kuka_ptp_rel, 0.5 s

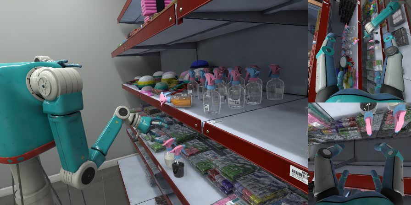R joints -3 -5 0 125 -49 -80 -1, 391 -429 272, 47 -72 -51, 78 7 62, 90, tips 0 -52 123, 52 0 123, 0 52 123, -52 0 123. L joints 49 23 0 126 -87 91 -122, 348 69 594, 3 -93 -36, -90 14 -42, 126, tips 0 73 123, 73 0 123, 0 -73 123, -73 0 123. Torso joints 628. Camera -343 -773 599, 87 44 -22, 43 -90 -11

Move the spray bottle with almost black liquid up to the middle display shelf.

R: PTP_REL {A1 -12.27, A2 10.01, A3 -1.89, A4 -5.40, A5 16.21, A6 22.19, A7 0.58}
R: GRIP(90.4)
